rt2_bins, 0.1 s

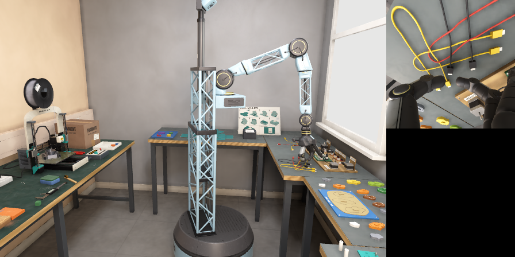R 565 -275 46, 7 -12 -99, 90 44 1, 21, tips 0 -23 158, 30 125 157, 0 21 160, -30 125 157. Base. Camera -506 -1774 635, 19 96 -21, 98 -19 0

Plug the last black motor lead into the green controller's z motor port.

0 128 128 119 129 125 126 219 128 128 128 128 128 128 128 128 128 128 128 128 128 128 128
